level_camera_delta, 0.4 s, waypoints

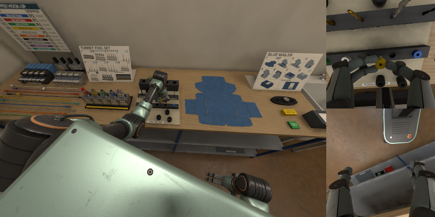R 306 691 -18, 0 100 1, -91 0 42, 126, tips 0 -75 146, 12 74 147, -12 74 147. L -16 663 499, 1 100 0, 98 0 -20, 13, tips 0 17 129, 12 -13 131, -12 -12 131. Base. Head 24 57. Camera 737, 0 84 55, 100 0 0

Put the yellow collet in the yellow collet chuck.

R499500500500500500500t500500500i500500500m500500500 L365444526500502500487t500497499i500503498m500502499 B500500500 E500500
